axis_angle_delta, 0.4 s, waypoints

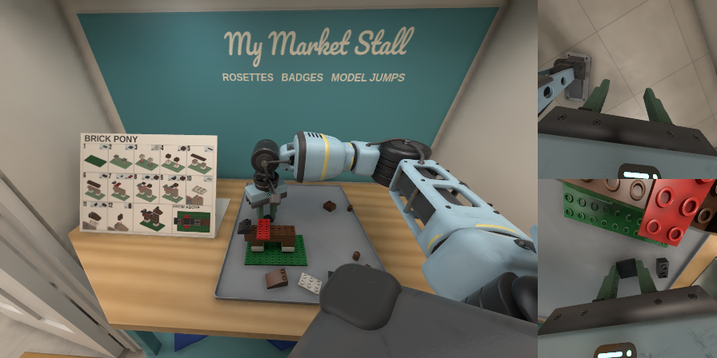R 494 -355 894, 0 -1 -100, 29 96 -1, 31. L -33 293 260, -32 0 -95, 1 100 0, 60. Base. Head -45 31. Camera 194 -64 1286, 61 -61 -52, -71 -71 0

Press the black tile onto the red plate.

right position: -1.9 2.3 8.0; rotation: 0.01 -0.01 -1.00 9.1; gripper: 0.0
left position: 0.0 0.0 0.0
base: 0.0 0.0 0.0
